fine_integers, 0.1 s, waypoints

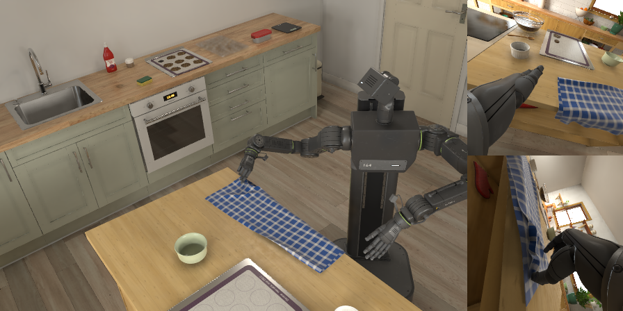R 126 -623 933, 42 -48 -77, 91 21 37, 29, tips 12 10 105, 12 67 106, 5 37 63, -8 33 55, -18 33 50. L 545 -90 1017, -40 -67 -62, -91 33 24, 24, tips 47 -87 62, 22 -120 82, 4 -129 86, -15 -122 82, -34 -103 72. Camera 1780 -265 2217, -81 -19 -56, -16 98 -10
12561,-62313,93313,16363,18208,-1055,2923,1212,1037,10488,1209,6739,10554,548,3701,6263,-826,3343,5514,-1811,3287,5003,54485,-8963,101650,14119,-17741,3852,2447,4659,-8739,6220,2201,-12014,8154,364,-12878,8566,-1484,-12214,8169,-3391,-10273,7185

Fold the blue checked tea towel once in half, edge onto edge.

12566,-62344,93272,16245,18300,-1104,2995,1240,974,10498,1304,6772,10561,550,3652,6179,-831,3344,5517,-1798,3295,5007,53613,-10873,99826,13681,-20486,4005,2413,4788,-8649,6235,2211,-12026,8139,371,-12862,8566,-1485,-12113,8254,-3389,-10291,7166
